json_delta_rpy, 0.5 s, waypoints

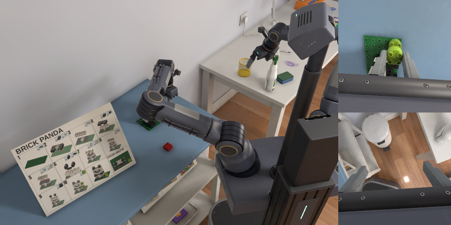R 509 -82 219, 37 13 -92, 33 -95 -1, 110. L 458 388 77, 0 0 -100, -83 -56 0, 30. Base. Camera -792 570 1193, 72 -11 -68, -18 -98 -3

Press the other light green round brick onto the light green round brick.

{"right": {"position": {"x": 0.1, "y": 0.2, "z": 0.0}, "rotation": {"roll": 0.1, "pitch": 0.0, "yaw": 0.0}}, "left": {"position": {"x": -1.4, "y": -0.1, "z": -18.0}, "grip": 0.00}}
